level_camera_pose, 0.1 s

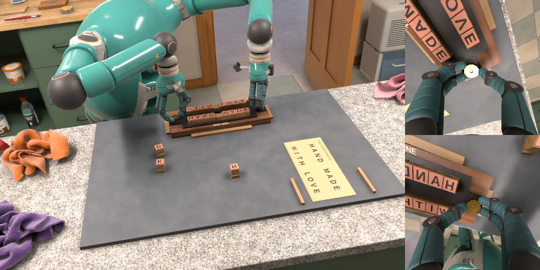R -146 685 1040, 0 100 -1, -86 0 -50, 21, tips 0 -19 146, 12 19 146, -12 20 147. L 125 687 1081, 0 100 -1, 40 1 92, 21, tips 0 19 145, 12 -20 147, -12 -18 146. Base. Camera 1605, -5 60 80, 100 9 0
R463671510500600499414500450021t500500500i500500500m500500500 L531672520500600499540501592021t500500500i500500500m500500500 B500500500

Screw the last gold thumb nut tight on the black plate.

R463671510500600499403500477019t500500499i500496500m500501499 L531672520501600500566500575017t500497500i500501500m500504500
